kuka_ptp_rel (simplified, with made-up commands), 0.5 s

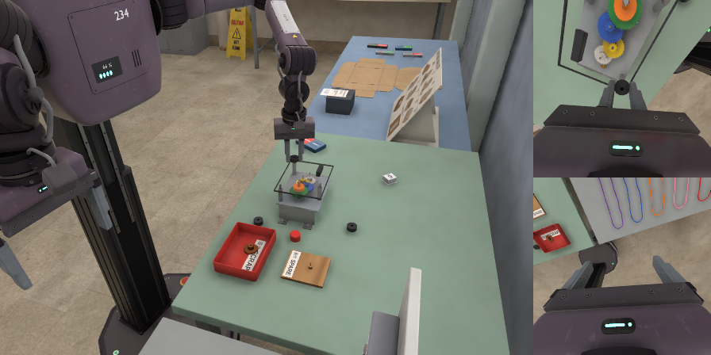R joints -17 127 19 114 -72 31 131, 417 -358 360, 0 0 -100, 0 -100 0, 110. L joints 93 69 -120 112 -64 -9 -107, 383 320 110, 0 0 -100, -84 -54 0, 25. Torso joints 866. Base. Camera 845 -512 711, -46 68 -58, 85 53 -5

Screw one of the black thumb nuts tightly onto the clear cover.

R: PTP_REL {A1 0.14, A2 -0.02, A3 -0.02, A4 0.02, A5 -0.09, A6 0.06, A7 -0.05}
L: PTP_REL {A1 2.72, A2 -0.58, A3 -3.06, A4 0.36, A5 0.68, A6 0.65, A7 -31.58}
L: GRIP(40.1)
